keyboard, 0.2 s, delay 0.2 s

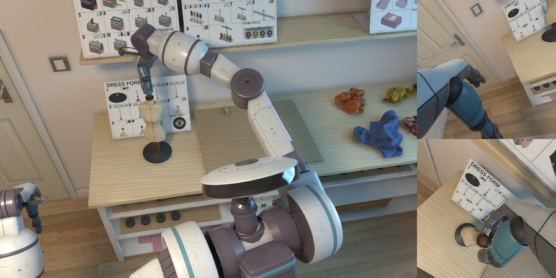R -251 946 1174, 13 89 -44, -22 46 86, 35, tips 21 30 153, 34 86 154, 9 86 154. L -581 1044 634, 0 100 0, 38 0 -92, 119, tips 22 14 152, 30 -130 154, 6 -130 154. Base. Camera 2150, 1 73 68, 100 -1 0

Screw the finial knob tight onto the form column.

R> s1 q22
